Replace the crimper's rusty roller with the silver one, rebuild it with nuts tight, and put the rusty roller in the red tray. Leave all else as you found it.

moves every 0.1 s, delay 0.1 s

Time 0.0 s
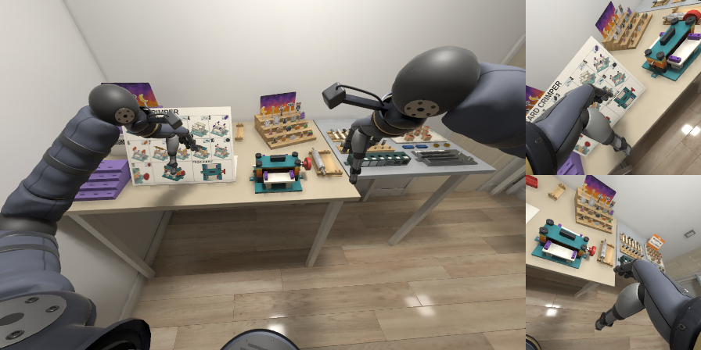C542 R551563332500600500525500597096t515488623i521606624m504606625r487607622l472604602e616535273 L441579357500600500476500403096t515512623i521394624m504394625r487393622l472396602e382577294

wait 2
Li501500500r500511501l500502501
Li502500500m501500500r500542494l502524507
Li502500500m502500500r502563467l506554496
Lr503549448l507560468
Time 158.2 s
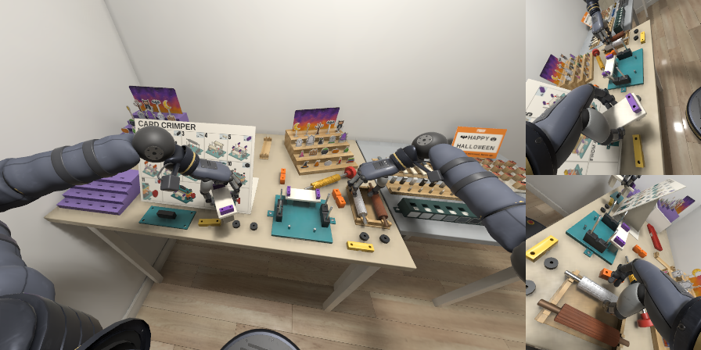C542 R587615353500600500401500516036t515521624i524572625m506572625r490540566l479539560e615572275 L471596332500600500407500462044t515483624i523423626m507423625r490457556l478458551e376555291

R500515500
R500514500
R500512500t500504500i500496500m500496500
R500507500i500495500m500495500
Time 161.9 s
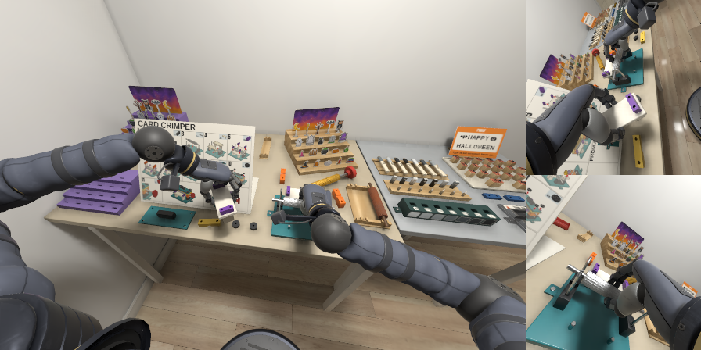C542 R532611339499591542515458590022t515528624i523564625m507565625r490543556l478542551e603599270 L471596332500600500407500462044t515483624i523423626m507423625r490457556l478458551e376554291

Re500499500
hold
hold
R500501499
R500503499500500501500
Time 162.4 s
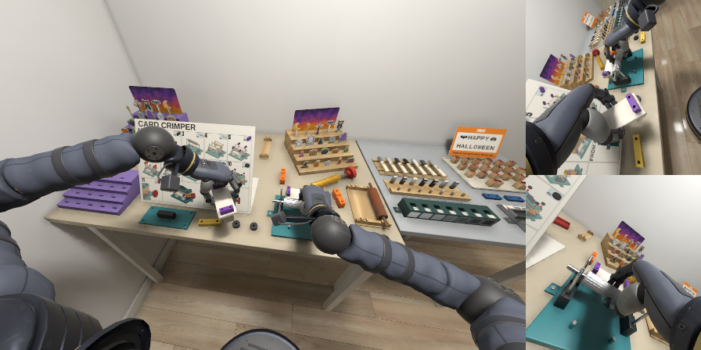C542 R532612339499591542515458590022t515528624i523564625m507565625r490543556l478542551e604599270 L471596332500600500407500462044t515483624i523423626m507423625r490457556l478458551e376555291

R500504500
R501504500
R502503499
R502501499
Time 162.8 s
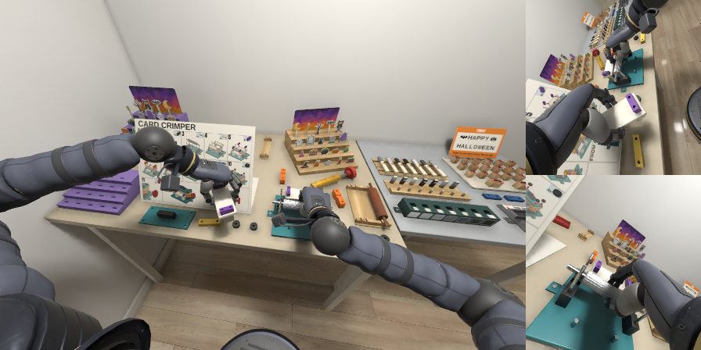C542 R532614339498591542515459590022t515528624i523564625m507565625r490543556l478542551e604600269 L471596332500600500407500462044t515483624i523423626m507423625r490457556l478458551e376555291

R502500499
R502500499500500499500
R501500499500500498500
R500500500500500496500
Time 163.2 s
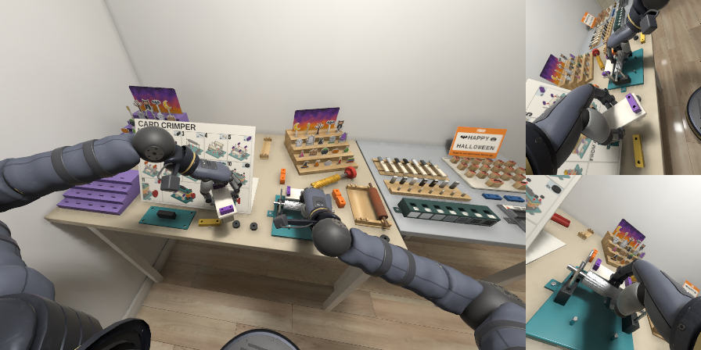C542 R533615339499591542515458590022t515528624i523564625m507565625r490543556l478542551e604600268 L471596332500600500407500462044t515483624i523423626m507423625r490457556l478458551e376555291

R500500500499500496500
R499501500499500497500
R499503499500500498500
R499504499
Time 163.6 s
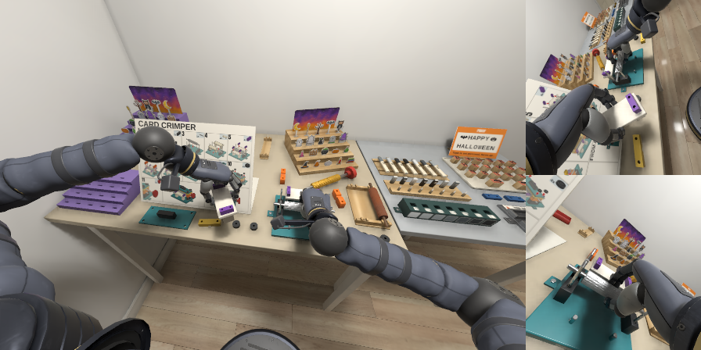C542 R533615339504591541513459590022t515528624i523564625m507565625r490543556l478542551e603600270 L471596332500600500407500462044t515483624i523423626m507423625r490457556l478458551e376555291

R499504499
R499503500
hold
hold
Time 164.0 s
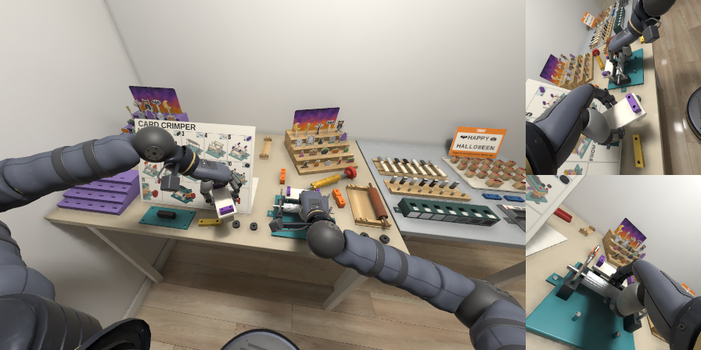C542 R533617339504591542513458590022t515528624i523564625m507565625r490543556l478542551e603601269 L471596332500600500407500462044t515483624i523423626m507423625r490457556l478458551e376555291

hold
R500500499t503528490i499487496
R500502499t502521493i499490497m499490496
R500502499t501507498i500497499m499497499
Rt500499500i499501500m500501500
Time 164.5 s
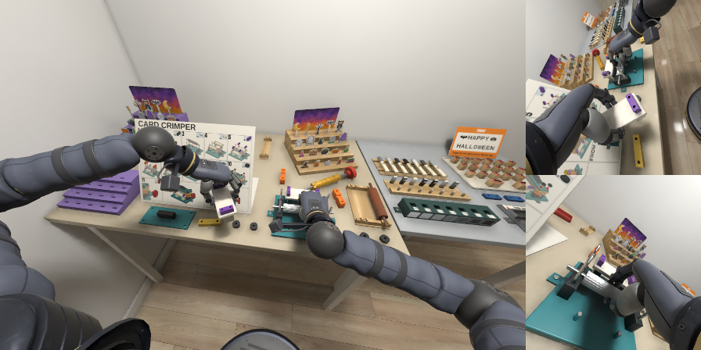C542 R533618339504591542513458590023t515528624i524565625m506565625r490543556l478542551e603601269 L471596332500600500407500462044t515483624i523423626m507423625r490457556l478458551e376555291

R500501499t500498500i499502500m500502500
Rt500497500i499503500m501502500
R500501499t500496500i500503500m500503500
R500499499t500496500i500504500m500504500r500500503l500499504 L501498500
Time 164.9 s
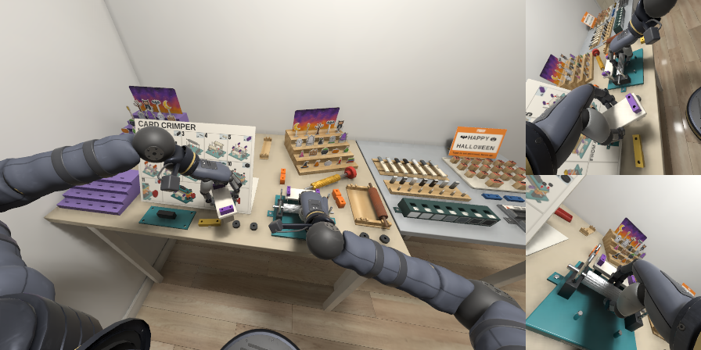C542 R533618338504591542513458590029t515524624i523569625m507568625r490543556l478542551e603601269 L471596332500600500407500462044t515483624i523423626m507423625r490457556l478458551e376555291

R500491500i501502500m500504500r500499504l500499503e500493506 L508494499
R500480500m500503500r500498507l501498505 L517488498
R500470500m500501500r500499504l500500503e500494506 L528482497501499500500e517490524
R501464500t500500501m499499500r500501503l500500503e497485514 L538479495501496500500
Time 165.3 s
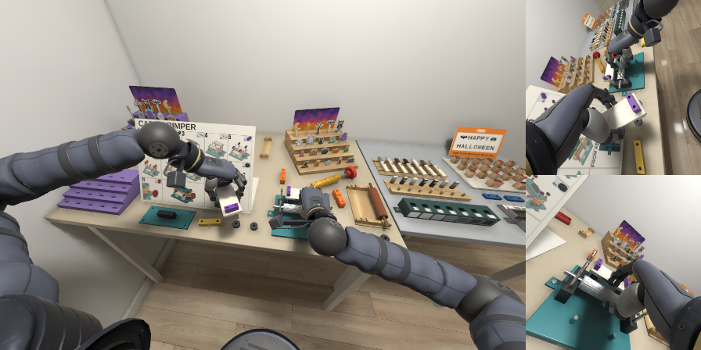C542 R533611338504591542512458590035t515522624i524571625m507572625r490541562l478540556e603599271 L478592331500600500408500462044t515483624i523423626m507423625r490457556l478458551e381553297

R505464502499500500500r500500502l500500502 L545485492500485501500
R511467506497499500500t500498500i500503500m500502500r500500502 L548493492499474501500
R524476513493497499500t500490500i500511500m500511500l500500501 L552497492500467500500
R539487521487494499500t500482500i500519500m500519500r500499501l500500501 L555499490501464499500
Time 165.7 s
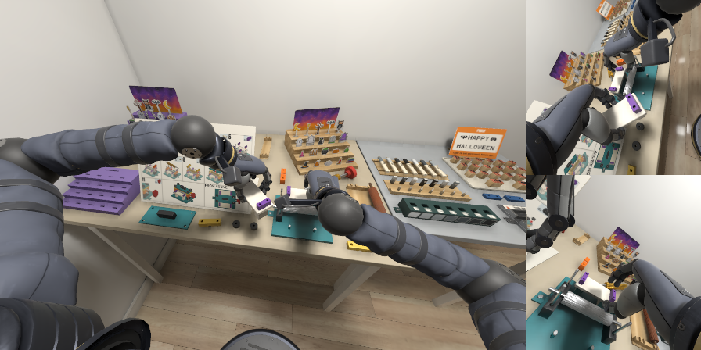C542 R538597341504593537510463592042t515519624i524575625m506575625r490541565l478540558e606590275 L499588328499600499426499433044t515483624i523423626m507423625r490457556l478458551e401547316

R548494526484493500500t500479500i500521500m500521500r500499501 L558499489501463499500
R551497528484492501500r500499501 L558499490500464500500
R549500527484492501500 L550501491500467500500
R546502525485493501500l501499501 L540504492500471499500e573487504
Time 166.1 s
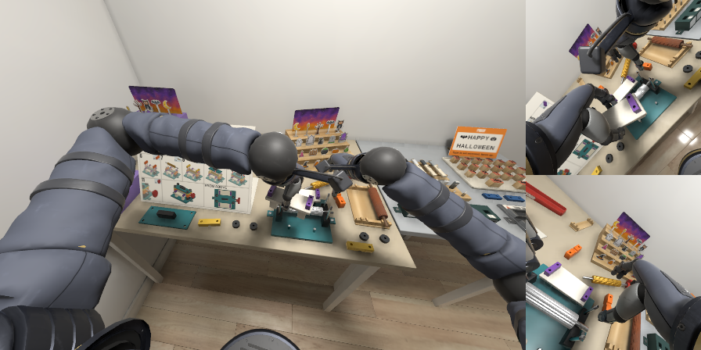C542 R559596352501599513499487599082t515498624i524596626m506596625r490540566l478540559e614581271 L522588324500600500470500405044t515483624i523423626m507423625r490457556l478458551e439541329

R536510520488494500500 L526511495500481499500e548487498
R523521513493496500500 L513518499500492500500e524495498
R511531507497498500500 L505524502e508507501
R504534503 L501525504
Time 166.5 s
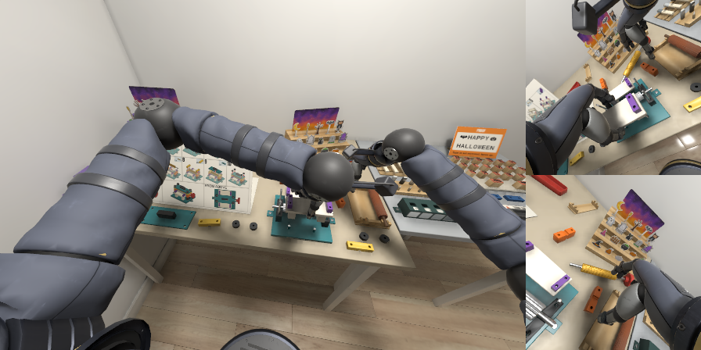C542 R571604358499600500493500600084t515498624i524596626m506596625r490540566l479539560e616581270 L531595323500600500487500401044t515483624i523423626m507423625r490457556l478458551e453539329

R501530500e501510493 L500526504
R500523499 L500525503t500477495i500512498
R499514499 L500523502
L500520502
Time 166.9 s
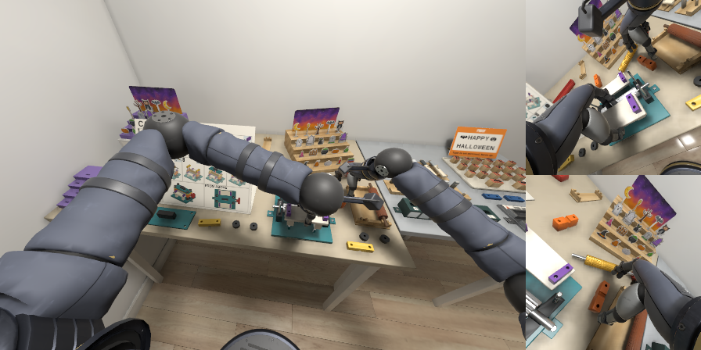C542 R571614358500600500493500600084t515498624i524596626m506596625r490540566l479539560e616585268 L531606325500600500487500401044t514483624i524423626m507423625r490457556l478458551e453546330

L500512502
L500504500
R500500499 L500500499
hold
